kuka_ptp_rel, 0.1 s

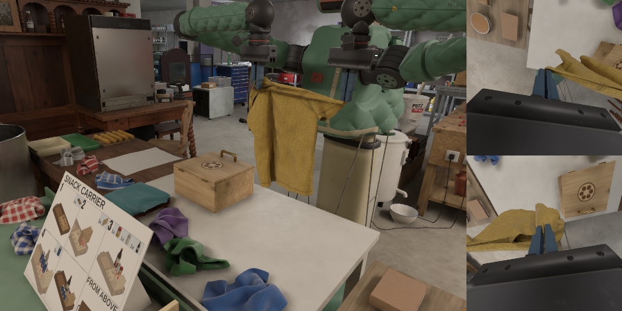R joints 106 26 -89 114 -74 91 -100, 617 62 484, 0 1 -100, 14 -99 -1, 5. L joints 133 70 -119 127 109 -91 62, 573 355 484, 0 -1 -100, 14 -99 1, 2. Torso joints 786. Camera 1325 798 616, -60 -72 -35, -77 63 2

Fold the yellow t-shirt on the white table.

R: PTP_REL {A1 -0.16, A2 -0.78, A3 0.21, A4 0.57, A5 0.63, A6 -0.12, A7 1.35}
R: GRIP(0.0)
L: PTP_REL {A1 -0.30, A2 1.77, A3 -0.09, A4 1.03, A5 0.12, A6 -0.65, A7 -0.31}
L: GRIP(0.0)
